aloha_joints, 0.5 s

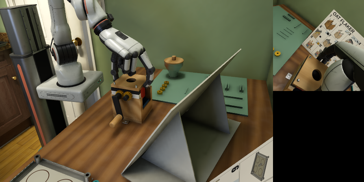R joints 42 3 105 15 51 -62, 539 -307 149, 0 0 -100, 99 -15 0, 105, tips 21 2 177, 34 128 178, 9 129 178, -14 61 80, -31 59 72. Torso joints 409. Base. Camera 763 -972 463, -26 85 -46, 96 27 -6
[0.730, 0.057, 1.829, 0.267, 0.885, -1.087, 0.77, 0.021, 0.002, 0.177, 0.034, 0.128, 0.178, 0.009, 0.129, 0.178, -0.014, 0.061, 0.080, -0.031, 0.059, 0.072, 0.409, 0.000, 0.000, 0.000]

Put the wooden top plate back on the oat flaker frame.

[0.730, 0.056, 1.837, 0.273, 0.876, -1.090, 0.66, 0.022, 0.021, 0.177, 0.033, 0.118, 0.178, 0.008, 0.121, 0.178, -0.015, 0.061, 0.080, -0.030, 0.059, 0.073, 0.409, 0.000, 0.000, 0.000]
